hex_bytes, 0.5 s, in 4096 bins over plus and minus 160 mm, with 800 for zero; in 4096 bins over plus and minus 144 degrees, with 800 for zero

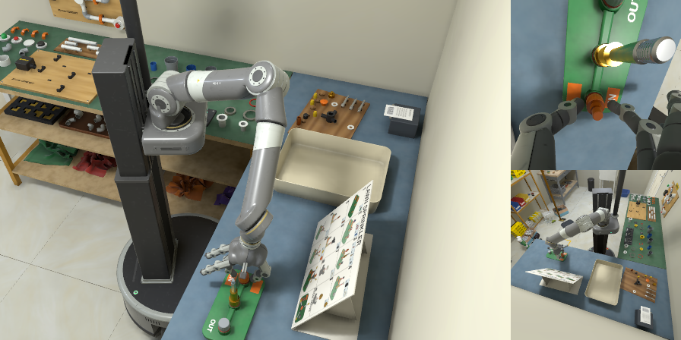R -40 1353 888, -12 99 3, -97 -12 21, 40, tips 0 -33 176, 30 120 161, 0 31 178, -30 122 159. Base. Camera 1413, 0 71 70, 100 0 0

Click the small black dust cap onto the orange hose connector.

64C81A60C8077FD807BC58008008008008257E0800800800800800800800800800
